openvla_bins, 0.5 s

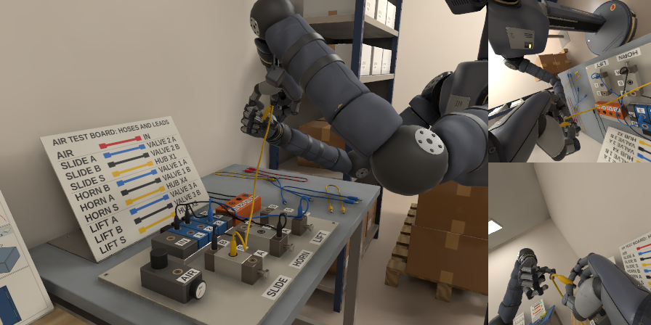R 49 -105 859, 14 20 -97, -86 -46 -22, 0, tips 18 38 106, 19 59 108, 6 45 63, -10 43 56, -22 41 51. L 46 -109 769, -47 45 75, -88 -26 -40, 13, tips 18 -28 107, 18 -67 108, 6 -44 75, -10 -40 66, -21 -39 60. Base. Camera 1251, 0 -97 -25

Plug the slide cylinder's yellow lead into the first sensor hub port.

128 128 128 128 128 128 0 128 128 128 128 128 128 128 128 128 128 128 128 128 128 128 129 110 166 122 165 155 32 128 128 128 128 128 128 128 128 128 128 128 128 128 128 128 128 128 128
